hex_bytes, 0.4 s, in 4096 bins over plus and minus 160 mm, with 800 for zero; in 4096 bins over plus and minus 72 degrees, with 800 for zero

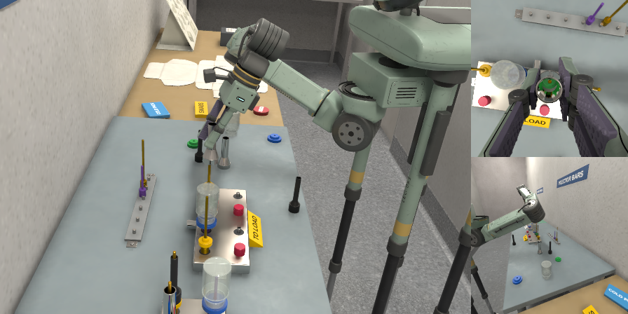R -19 489 996, -43 90 -7, -16 0 99, 20. Base. Camera 715, 3 47 88, 100 -7 0

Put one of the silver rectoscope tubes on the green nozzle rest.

6AF7FDACE804805803DE0800800800
